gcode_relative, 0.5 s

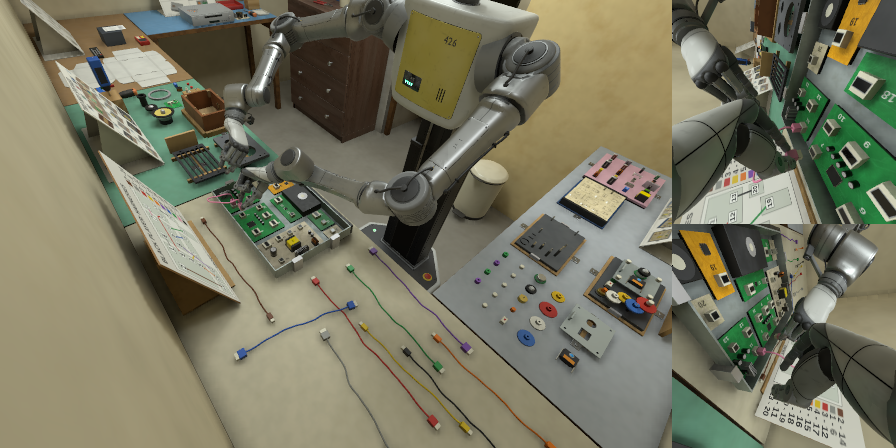R 626 -335 116, 70 1 -72, -1 100 1, 13, tips 15 30 134, 17 72 135, 7 46 80, -11 43 71. L 643 -201 74, 69 1 -72, -3 100 -2, 4, tips 16 -34 135, 17 -60 135, 7 -49 68, -11 -47 60. Base. Camera 896 491 760, -47 -48 -74, -77 63 7

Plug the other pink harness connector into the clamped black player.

T1 G91 G1 X-0.1 Y0.3 Z0.2 A0.0 B0.0 C0.0 S12.4
T2 G91 G1 X-0.2 Y-0.3 Z-8.9 A0.0 B0.0 C0.0 S0.0
T2 M100 (thumb) -1.0 13.9 8.0
T2 M100 (index) -3.0 -12.7 8.8
T2 M100 (ring) 0.0 0.0 -1.1
